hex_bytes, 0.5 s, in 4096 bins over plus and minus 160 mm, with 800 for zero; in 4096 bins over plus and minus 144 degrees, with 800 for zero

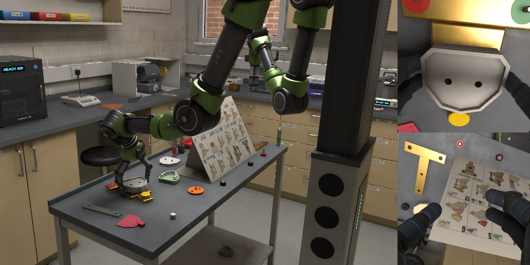R 252 255 1591, 0 100 0, -16 0 -99, 48, tips 0 -34 146, 12 32 147, -12 32 147. L -220 547 1171, -1 100 -2, 79 2 61, 83, tips 0 51 145, 12 -50 146, -12 -50 147. Base. Camera 590, 1 29 96, 100 -2 0

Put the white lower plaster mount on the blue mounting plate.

8008008008008008009CD8008008008008008008008008007FB83C6DA8058018193BA8009007FE80072A7FF80071D7FF800800800
